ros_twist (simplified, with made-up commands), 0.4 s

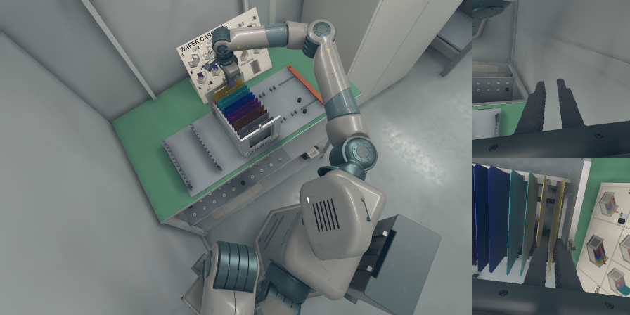R 644 -385 1028, 0 0 -100, 91 -42 0, 12. L 248 286 1304, 24 37 -90, 6 92 39, 20. Base. Camera 147 148 1948, 29 -25 -92, -83 -54 -12

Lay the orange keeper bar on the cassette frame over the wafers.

right_twist: {linear: {x: -0.001, y: -0.002, z: 0.078}, angular: {x: 0.00, y: 0.00, z: 0.00}}
right_gripper: {position: 0.012}
left_twist: {linear: {x: 0.000, y: -0.001, z: 0.000}, angular: {x: 0.00, y: 0.00, z: 0.00}}
left_gripper: {position: 0.020}
cmd_vel: {linear: {x: 0.000, y: 0.000}, angular: {z: 0.000}}
